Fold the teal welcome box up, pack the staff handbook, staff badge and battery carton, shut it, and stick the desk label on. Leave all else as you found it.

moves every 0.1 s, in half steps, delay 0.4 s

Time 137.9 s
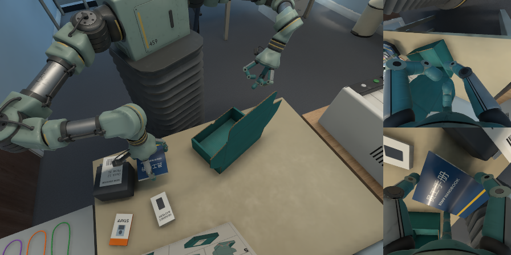C554 R453652327501600500477500597116t500434648i558532648m442532648e383586318 L558638401462587468561550562009t500500647i516491608m483491608e587587489

R516482503500510500500
R547456507500530500500
R584444511500548500500
R613454516500558500500
R632474521501562502500m519494501e645514472
R638490527500564500500e657520482
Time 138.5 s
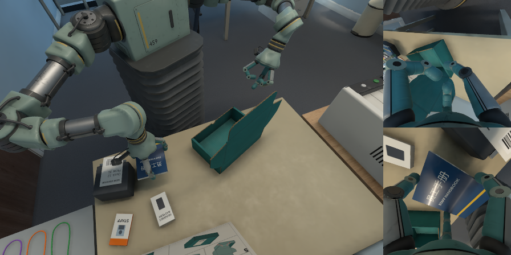C554 R453651327500600500477500597116t500434648i558533648m442532648e383585318 L557638400462587468561550562009t500500647i516491608m483491608e587587489

R641494534500564500500
R636496545500564500500
R633496554500564500500
R629496564500564500500
R627498569497564499500
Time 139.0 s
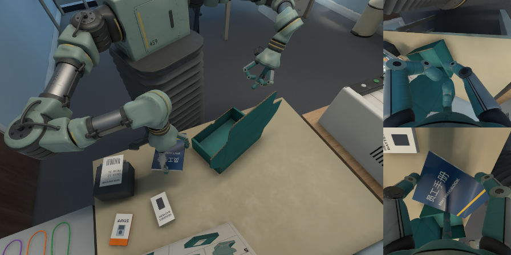C554 R474644329500600500513500599116t500434648i558533648m443533648e405586313 L558638400462587468561550562009t500500647i516491608m483491608e587587489

R625498574499564498500
R619510571499556498500e633518548
R612532567499544498500e619522552
R592564553499530498500e595522548
R563596536
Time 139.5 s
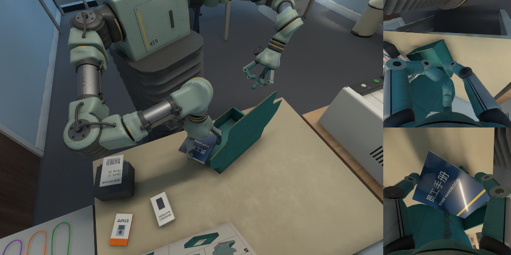C554 R500644339499600500554500584116t500434648i558533648m443533648e435591315 L558638401462587468561550562009t500500647i516491608m483491608e587587489

R532610519
R511608507i481494501e508554525
R501588502e501540516
R498566501m519495501
R498542501
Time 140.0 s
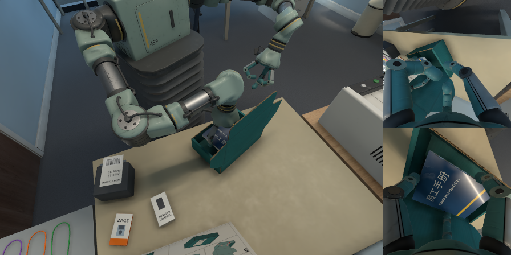C554 R522652351499600500576501565116t500434648i558533648m443533648e457596325 L558638401462587468561550562009t500500647i516491608m483491608e587587489

R496522501500500500500
Rm519494501
hold
hold
hold
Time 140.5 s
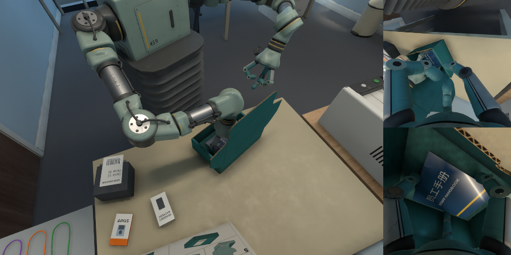C554 R523669352500600500577500564116t500434648i558533648m443533648e458604328 L558638401462587468561550562009t500500647i516491608m483491608e587587489

Rt500505500i485496501m514496501
Rt500502501i495499501m505498501
Rt500499500i501500500m499500500
Rt500498500i502501500m498501500
Rt500496500i503501500m498502500
Rt500497500
R498498501i501500500
Ri499499500
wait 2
Ri499500500
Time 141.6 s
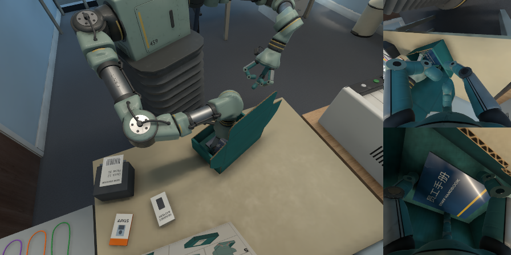C554 R523670352500600500577500564125t500430649i562534648m439535648e457605328 L558638401462587468561550562009t500500647i516491608m483491608e587587489

Rm499500501
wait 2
R497494499
R497470499
R497438499
R496398501m502499499
R487376500t500498499i501501500m501500499
R459380484t500497499i502502500m499501499
R427400466t500503498i499500499m500500499
R397434446500494500500t500512499i492496499m508496499
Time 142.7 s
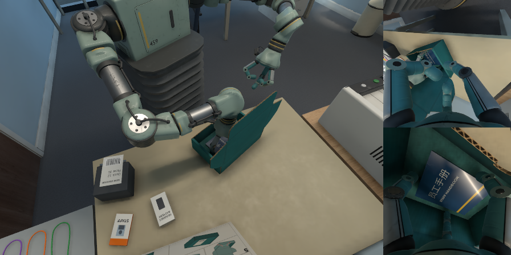C554 R523666352500600500577500564124t500430649i560534648m438535649e458603328 L558638401462587468561550562009t500500647i516491608m483491608e587587489

R378462434500486500500t500512499m508495499
R370480428500478500500t500509499i491495499m509495499
R367488425501472502500t500505500i490494500m510494500
R368490423501468502500t500503500i491495500m509495500
R372490417501468502500t500505500i495497500m505497500
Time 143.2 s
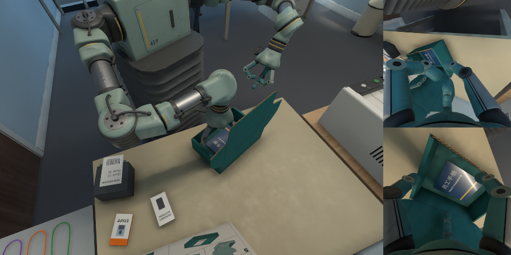C554 R515647348500600500576500565118t500434647i558533647m442534647e451590320 L558638401462587468561550562009t500500647i516491608m483491608e587587489

R377494411500466500500t500506500i497498500m503498500
R383496405500466500500t500500501i494497500m505497500
R387498399500466500500t500499500i499499500m501499500
R390498394500466500500t500501500i497499500m502499500
R393500391500466500500t500508499i492495499m508495499
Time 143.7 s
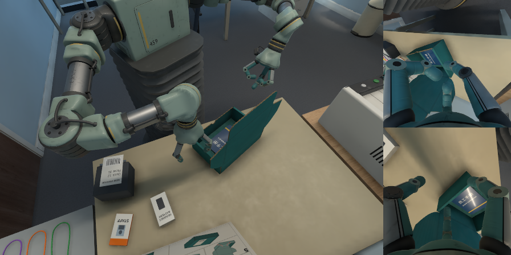C554 R488644332500600500562500578089t500446646i545526646m455526647e423585312 L558638401462587468561550562009t500500647i516491608m483491608e587587490

R395500390500466500500t500501500i500501500m501500500
R397500389498466501500t500501500i504502500m497502500
R395500390498466501500t500499500
R395502390498466501500
R395502390500466500500
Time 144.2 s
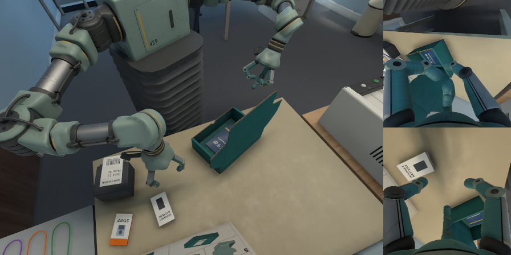C554 R466644311500600500542500591076t500451646i538522646m462522646e398580313 L558638400462587468561550562009t500500647i516491608m483491608e587587490

R397510391500466500500
R398520393498468501500
R401536394498472501500
R408544403498480501500
R432536430498488501500
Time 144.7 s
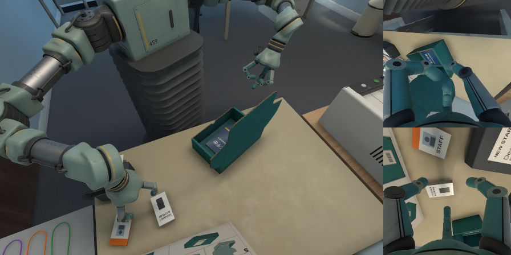C554 R446645289500600500521500598084t500450646i543525646m457525646e383577317 L557638400462587468561550562009t500500647i516491608m483491608e587587489

hold
R485506488
hold
hold
hold
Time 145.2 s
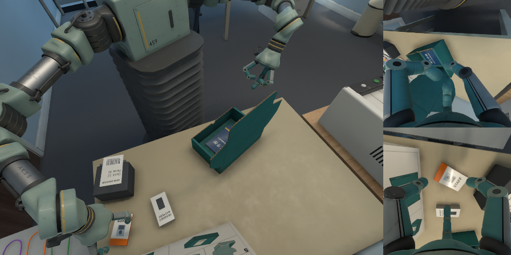C554 R430651271500600501506499600084t500450646i543525646m457525646e379578319 L557638400462587468561550562009t500500647i516491608m483491608e587587489

hold
hold
R501496502
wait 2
R503532503500498500500
R505566502
R506590504
R505588502
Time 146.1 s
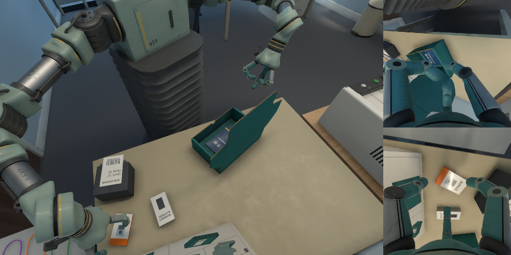C554 R428653269500600500505500600084t500450646i543525646m457525646e379579319 L557638400462587468561550562009t500500647i516491608m483491608e587587489

R503570503
R501552502
R499530503
R499514503
hold
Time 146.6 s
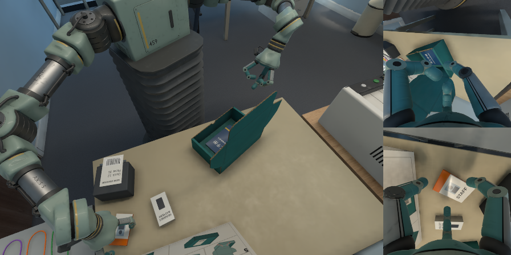C554 R429664269500600500504500600084t500450646i543525646m457525646e382584318 L557638400462587468561550562009t500500647i516491608m483491608e587587489

Rt500504500i496498500m504498500
Rt500511494i489494493m510494493
R499498503t500512492m510494492
Rt500511490i489494488m511494488
Rt500511493i496498498m504498498
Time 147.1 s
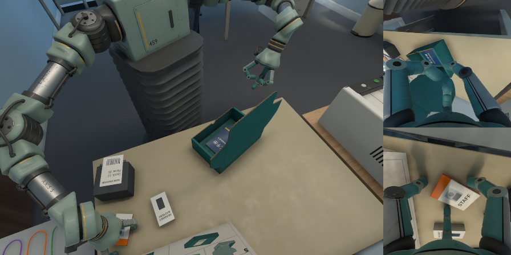C554 R429671269500600500504500600084t500450646i543525646m457525646e384587318 L557638400462587468561550562009t500500647i516491608m483491608e587587489

Rt500506500i495498501m505498502
Rt500501504i491497502m509497502
Rt500499503i490496499m510496499
Rt500502499i488495496m511495496
Rt500503498i487495495m512496495
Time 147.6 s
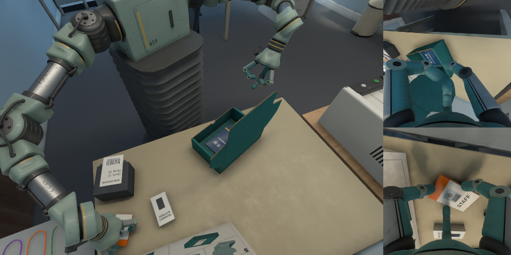C554 R429671269500600500504500600057t500468635i534518638m466518638e384587318 L557638400462587468561550562009t500500647i516491608m483491608e587587489

R501498502t500504498m514495495
Rt500503499i486496495
R501498502i484496495m515496495
Rt500502500m516496495
Rt500501500
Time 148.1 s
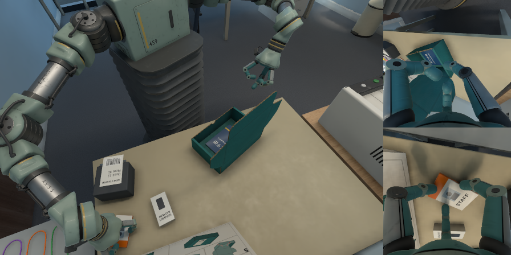C554 R429671269500600500504500600053t500470637i534515640m466515640e384587318 L557638400462587468561550562009t500500647i516491608m483491608e587587489

R499498503
R499500503i484497495
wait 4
R499502503
Re511496494
hold
Rm516497495
hold
hold
hold
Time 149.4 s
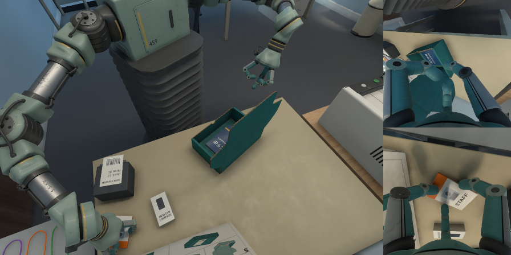C554 R429671270500600500504500600050t500473637i534513640m466513640e384587318 L557638400462587468561550562009t500500647i516491608m483491608e587587489

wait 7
R499492503
R499476503
R498446501
R500414500
R499394503
R501392504
R499420504
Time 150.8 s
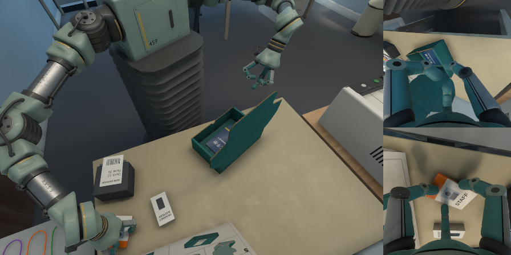C554 R429670270500600500504500600050t500473637i534513640m466513640e384586318 L557638400462587468561550562009t500500647i516491608m483491608e587587489

R501452502
hold
hold
hold
hold
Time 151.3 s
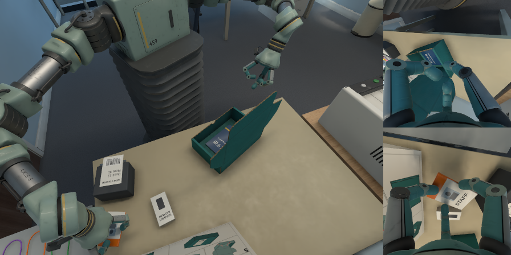C554 R429653270500600499504501600050t500473637i534513640m466513640e380578319 L557638400462587468561550562009t500500647i516491608m483491608e587587489

R526474531500510500500
R550454559500520500500
R577444588500528500500
R587452601500532500500
R594470607500534500500
R583484594500528500500
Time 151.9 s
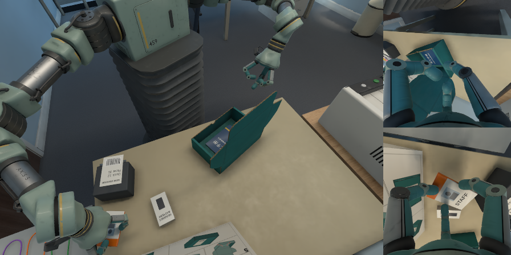C554 R429652269500600500504500600050t500473637i534513640m466513640e380577319 L557638400462587468561550562009t500500647i516491608m483491608e587587489

R555494563
hold
R506498511502504499500
hold
R499498503
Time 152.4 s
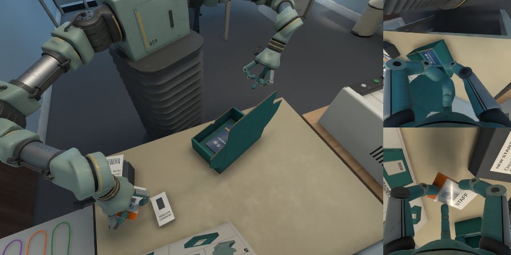C554 R446644288500600499525501597050t500473637i534513640m466513640e382576318 L557638400462587468561550562009t500500647i516491608m483491608e587587489

hold
hold
hold
hold
hold
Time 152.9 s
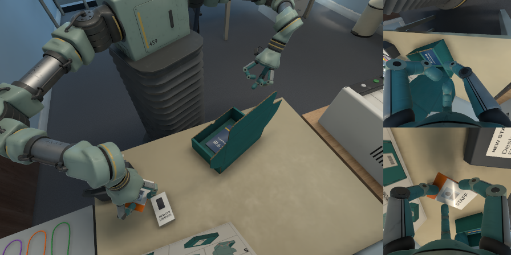C554 R449644292500600500529500596050t500473637i534513640m466513640e383576317 L557638400462587468561550562009t500500647i516491608m483491608e587587489

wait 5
R533496541500512500500
R570498580500524500500
R598498612500532500500
R603498617500534500500
R600496614500534500500
R598496612500534500500
R599496610500534500500
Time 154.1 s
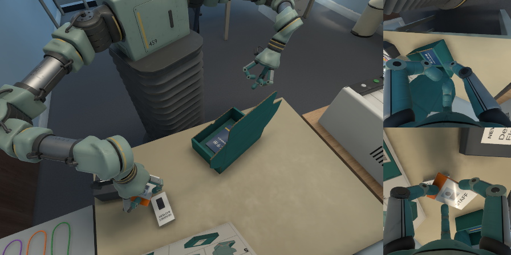C554 R455644298500600500535500594050t500473637i534513640m466513640e386577316 L557638400462587468561550562009t500500647i516491608m483491608e587587489

R600498607499534498500
R604498602499534498500
R609498596500534500500
R616496587502532499500
R621496581502532499500
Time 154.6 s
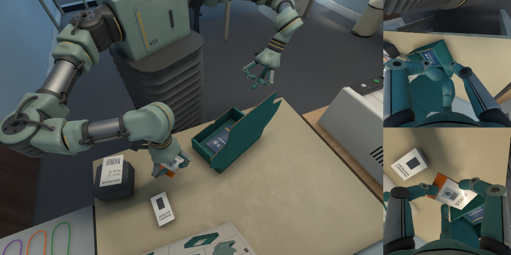C554 R475644320499600500556501583050t500473637i534513640m466513640e403582313 L558638400462587468561550562009t500500647i516491608m483491608e587587489

R623498576502526499500
R623500574499518498500
R621512571
R614528567
R590562552
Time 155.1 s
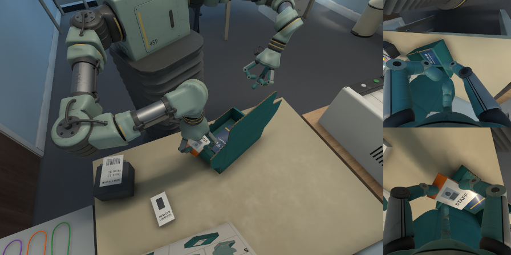C554 R497643338500600500573500569050t500473637i534513640m466513640e428587313 L558638401462587468561550562009t500500647i516491608m483491608e587587489

R560592534
R531604517
R511598507
R501578502
R498556501
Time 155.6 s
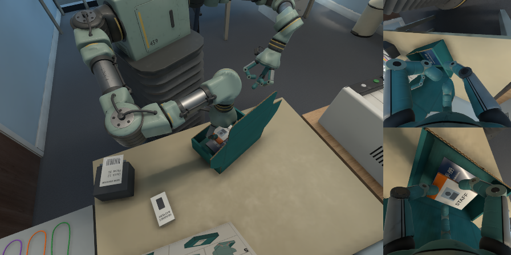C554 R520649350499600500577501564050t500473637i534513640m466513640e454591322 L558638401462587468561550562009t500500647i516491608m483491608e587587489

R498532501
R498514501500500500500
hold
hold
hold
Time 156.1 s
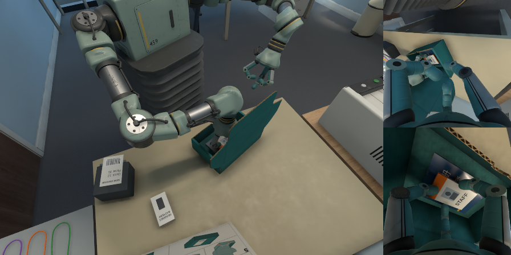C554 R522665352500600500577500564050t500473637i534513640m466513640e457602327 L558638400462587468561550562009t500500647i516491608m483491608e587587489

hold
hold
R496498499
hold
hold
R496496499
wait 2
